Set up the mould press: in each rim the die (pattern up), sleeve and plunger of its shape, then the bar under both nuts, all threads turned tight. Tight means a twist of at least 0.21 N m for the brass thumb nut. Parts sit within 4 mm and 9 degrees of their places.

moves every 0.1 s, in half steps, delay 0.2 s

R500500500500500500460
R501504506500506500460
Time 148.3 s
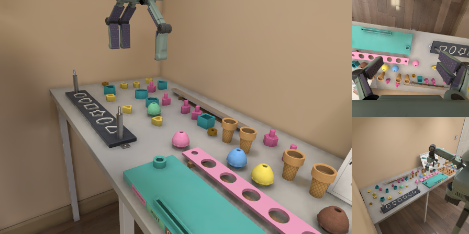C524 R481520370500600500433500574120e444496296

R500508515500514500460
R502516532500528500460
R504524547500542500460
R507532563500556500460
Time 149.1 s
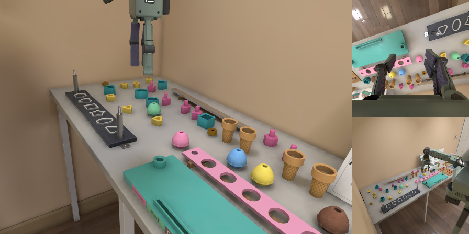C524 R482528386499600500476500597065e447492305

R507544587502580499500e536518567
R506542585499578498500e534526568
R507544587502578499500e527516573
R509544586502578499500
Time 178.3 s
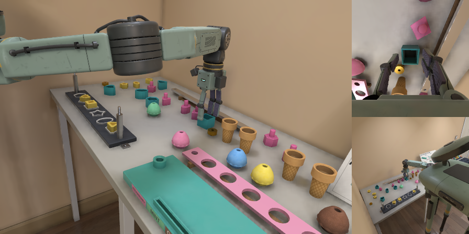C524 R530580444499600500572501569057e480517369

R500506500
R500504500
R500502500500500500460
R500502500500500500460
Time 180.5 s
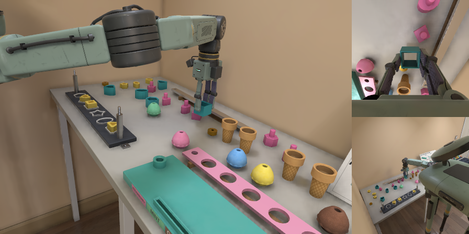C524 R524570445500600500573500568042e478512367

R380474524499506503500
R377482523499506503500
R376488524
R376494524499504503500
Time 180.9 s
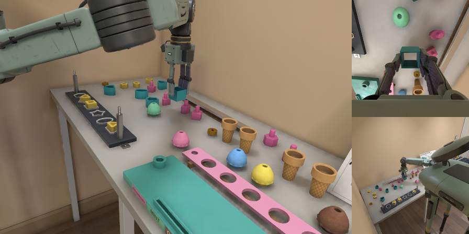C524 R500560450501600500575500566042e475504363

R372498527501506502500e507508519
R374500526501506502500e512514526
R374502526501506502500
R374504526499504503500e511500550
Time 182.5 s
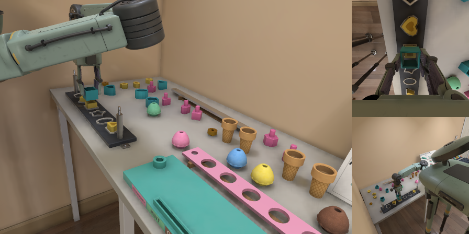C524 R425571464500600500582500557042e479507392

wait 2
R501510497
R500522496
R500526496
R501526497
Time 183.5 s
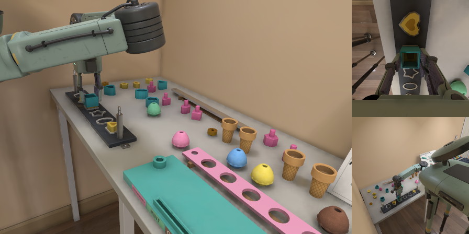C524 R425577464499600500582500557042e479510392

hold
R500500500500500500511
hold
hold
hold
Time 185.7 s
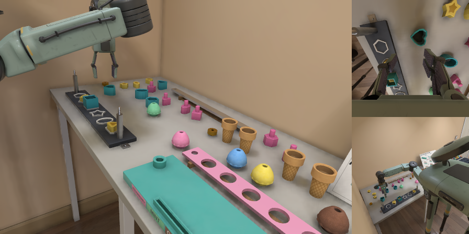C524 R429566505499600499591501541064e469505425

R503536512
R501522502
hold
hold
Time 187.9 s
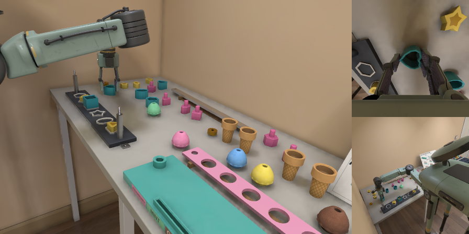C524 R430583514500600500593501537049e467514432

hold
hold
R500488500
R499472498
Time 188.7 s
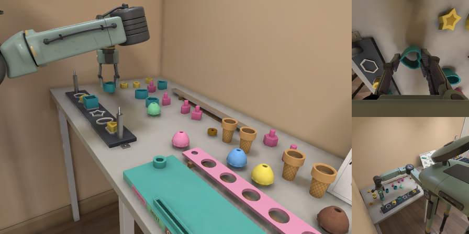C524 R429577512500600500593501538048e467511431

R458456404500482500500
R457468399498482501500e518484443
R458484404497482502500
R465500418497484502500
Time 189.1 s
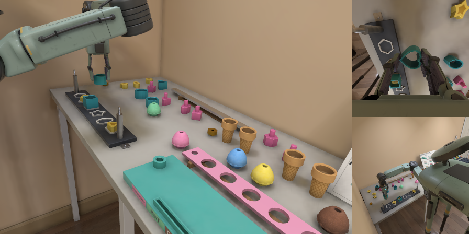C524 R423566497500600501589499547048e470503420

R474518441498490501500
R484532463498494501500
R492534484
R497526495
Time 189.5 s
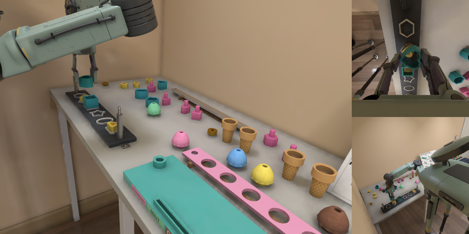C524 R415565480500600501583500556048e474503411

R500512500
hold
R500500500
hold
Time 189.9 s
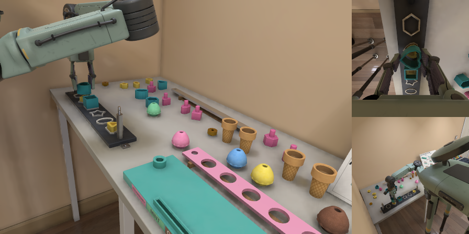C524 R414570478499600500582501557048e475505410

hold
R500512500500498500500
R499524498500496500500
R499528498
R500526500
R500522500
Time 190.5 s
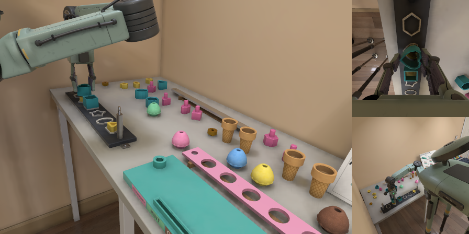C524 R414573477499600500582501558048e475506411

R500518500
R500512500
hold
hold
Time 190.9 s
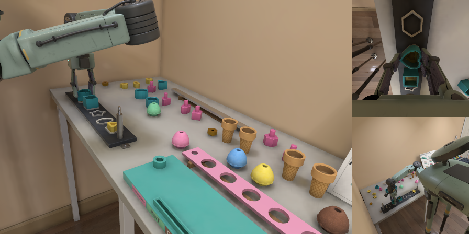C524 R414578478499600500581501558048e475508411

R500502500500500500511
hold
hold
hold
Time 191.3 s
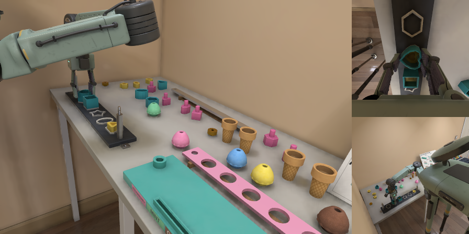C524 R414578477499600500581501558049e475508411

R500492500
R500476500
R502458503500504500493
R504442507500508500500
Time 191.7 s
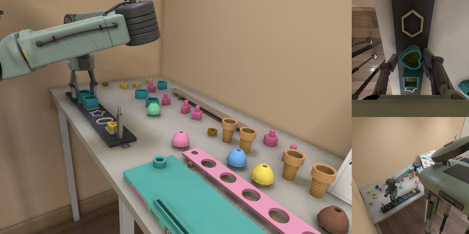C524 R414578477499600500581501558059e475508411

R511442524500522500500
R521454551500542500500e485478521
R531472575500562500500e489510542
R539490587500574500500e487518551
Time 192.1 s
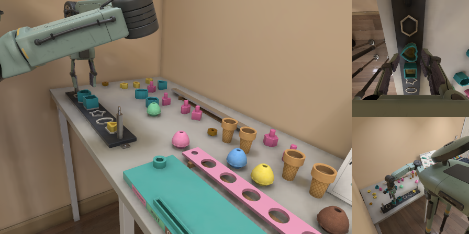C524 R415567480499600500586500552052e474503411

R542500592500580500500
R542504596501582497500
R543506598501584497500
R542510596502582499500
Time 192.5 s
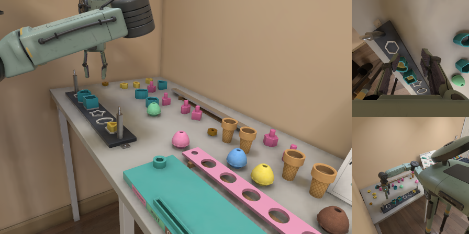C524 R423564497499600500600501504052e471504420

R543514598502582499500
R543518598502584499500
R541524595503580498500
R539530587503574498500
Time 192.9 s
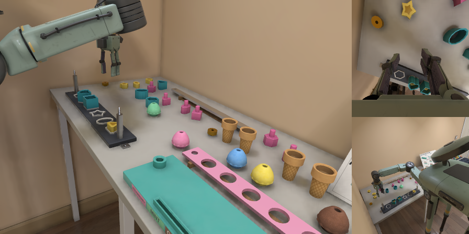C524 R431565517499600499585500447052e464504433

R532538572502564499500
R524546553502548499500
R516546533502528496500
R507538515
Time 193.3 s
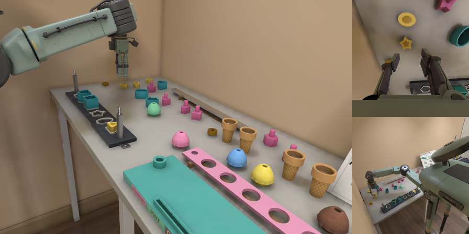C524 R439571535499600500546500411052e455509446

R500524504502502499500
R500510500
hold
hold
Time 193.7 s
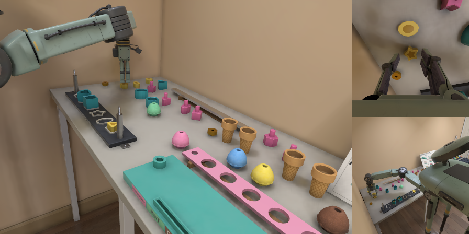C524 R441579539500600500534500406052e453513450

R500500500
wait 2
R507488503500498500507
R517474508500496500500
R541472519500490500500
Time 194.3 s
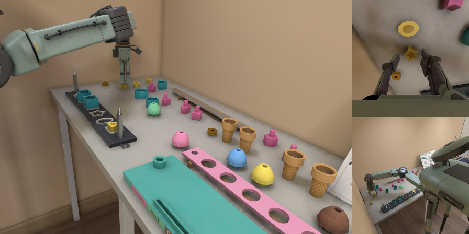C524 R441579539500600500534500406052e453513449

R559480529500484500500
R559502529500484500500
R547518522500488500500
R525528510
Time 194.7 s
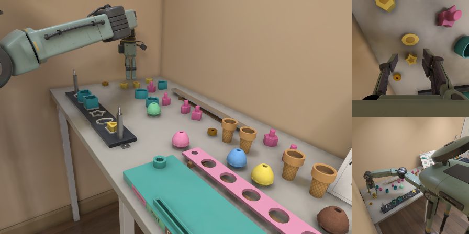C524 R449574543500600500540500409059e450513452

R508524505
R500514500
hold
hold
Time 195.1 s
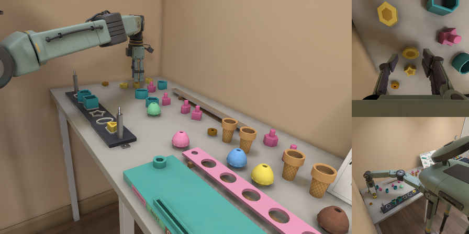C524 R455578546500600500545500411059e447518456

hold
hold
R501514502
R501526502
R500528500
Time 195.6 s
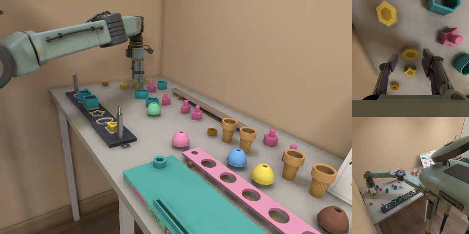C524 R455579546500600500545500411059e447518455

R500518500
R502510499
R500506500
R500504500
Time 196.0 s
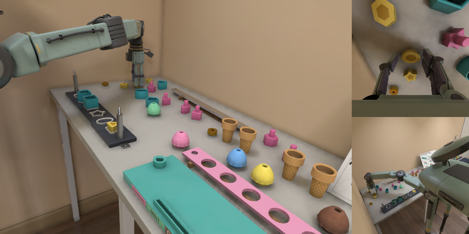C524 R455584546500600500545500411059e448520456

hold
R500500500500500500460
R500500500500500500460
R500500500500500500460
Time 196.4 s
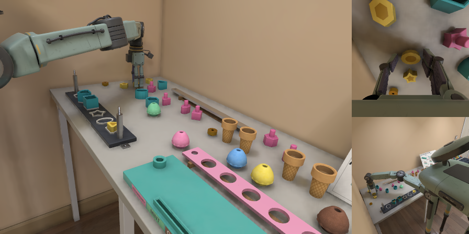C524 R455585546500600500545500411059e448521456

R500500500500500500460
R500500500500500500460
R500500500500500500490
R500500500500500500490
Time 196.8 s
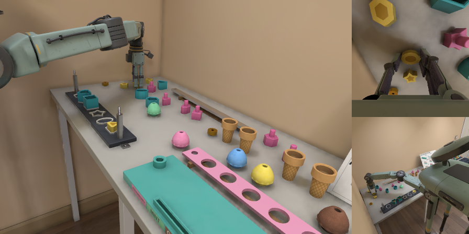C524 R455585546500600500545501411045e448521456

R500500500500500500490
hold
hold
hold
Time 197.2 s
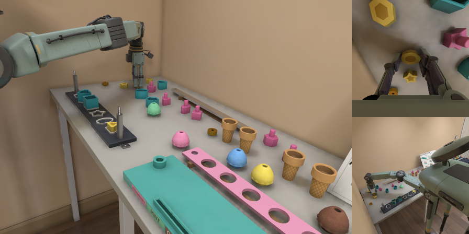C524 R455585546500600500545501411044e448521456

hold
R500486500
R501468497500498500500
R499444487500492500500
R497430469500486500500
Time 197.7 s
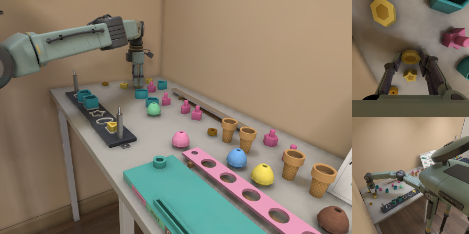C524 R455583546500600500545501411044e448520455

R495426437500472500500
R492434406500458500500
R491452385498450501500
R488466373497444502500
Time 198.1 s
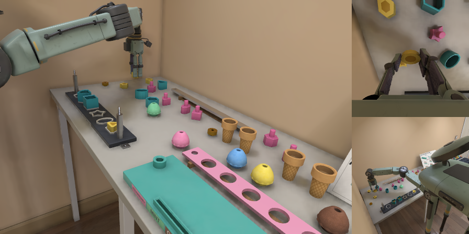C524 R454569537501600501558501419044e454511448

R487482371497444502500
R487490368497442502500
R487494368497442502500
R487498368497442502500
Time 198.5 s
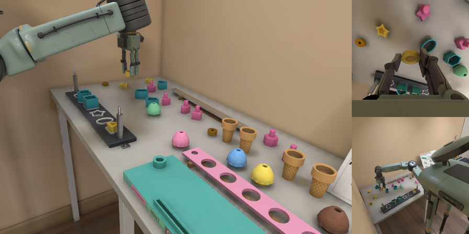C524 R452563510501600501585500447044e468503424

R486500367498440501500
R487502368498440501500e523516383
R486504367497440502500e518524382
R487508368497442502500
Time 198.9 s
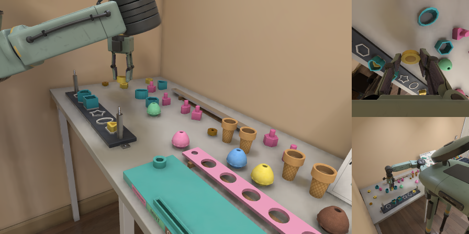C524 R449562483501600502599500487044e476501399

R488512370497442502500
R488516373498444501500
R489526382498448501500
R488534396498454501500
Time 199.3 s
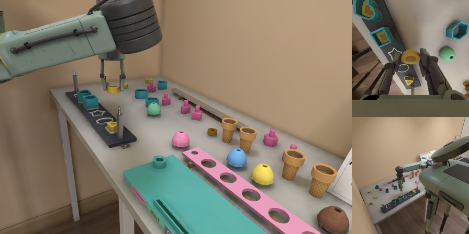C524 R447564456500600501596500529044e478506374

R491544423497464502500
R494548454498478501500
R499542479498490501500
R500530493
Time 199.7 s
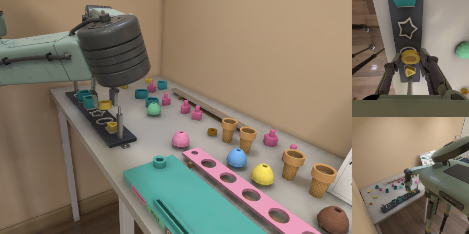C524 R445571436500600500583500555044e475516352

R500514500
hold
hold
R500500500
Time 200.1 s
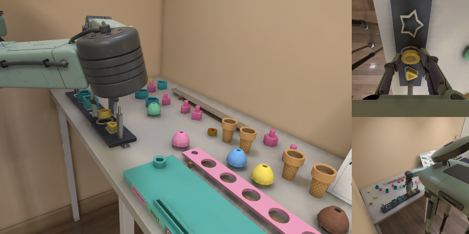C524 R445577435499600500582501557044e474520349

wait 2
R500510500
R502520499
R502522499
R500516500
R500510500
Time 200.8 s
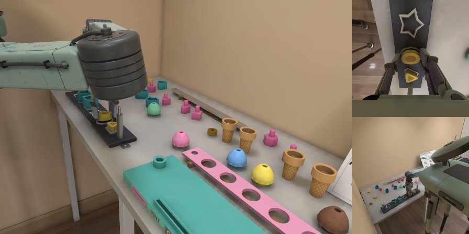C524 R445579435499600500582501557044e474521349

hold
hold
R500502500500500500511
hold
hold
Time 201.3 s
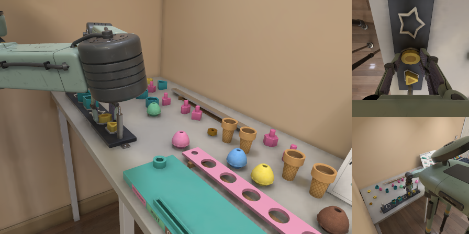C524 R445581435499600500582500557044e474522349

hold
R500496500
R500484500
R502470499500502500477
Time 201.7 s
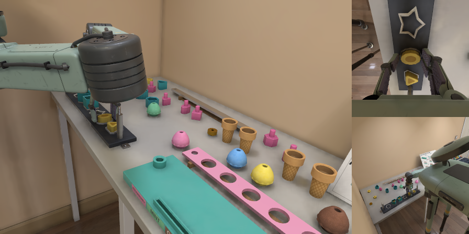C524 R445581435499600500582500557055e474522349

R508454502
R521444508
R551446517
R583456526
